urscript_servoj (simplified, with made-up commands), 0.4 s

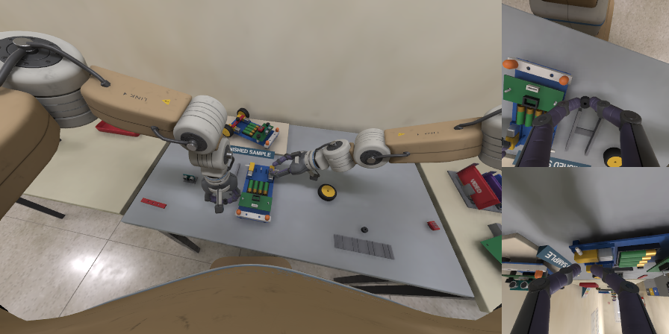R joints 87 34 -124 99 -8 -7 -5, 459 -87 860, 34 63 -70, -88 47 0, 14, tips 0 -15 146, 0 15 146. L joints 98 3 -110 105 -70 1 110, 317 80 876, 0 0 -100, -15 99 0, 10, tips 0 13 145, 0 -13 146. Torso joints 514. Base. Head 0 54. Camera 94 -1 1373, 58 0 -81, 0 -100 0
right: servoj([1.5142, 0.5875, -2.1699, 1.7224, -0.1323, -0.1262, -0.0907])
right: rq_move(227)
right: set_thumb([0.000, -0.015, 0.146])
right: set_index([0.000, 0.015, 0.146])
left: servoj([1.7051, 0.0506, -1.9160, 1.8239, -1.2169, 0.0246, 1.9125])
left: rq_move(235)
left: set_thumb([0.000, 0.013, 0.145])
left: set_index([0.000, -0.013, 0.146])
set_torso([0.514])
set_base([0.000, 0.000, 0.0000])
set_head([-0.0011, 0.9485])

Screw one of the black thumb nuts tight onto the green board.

right: servoj([1.4807, 0.5732, -2.1774, 1.6820, -0.1087, -0.1129, -0.1124])
right: rq_move(226)
right: set_thumb([0.000, -0.016, 0.146])
left: servoj([1.6965, -0.0450, -1.8870, 1.6779, -1.2411, 0.0681, 2.4732])
left: rq_move(255)
left: set_thumb([0.000, -0.006, 0.136])
left: set_index([0.000, 0.015, 0.130])
set_torso([0.518])
set_base([0.000, 0.000, 0.0002])
set_head([0.0006, 0.9483])
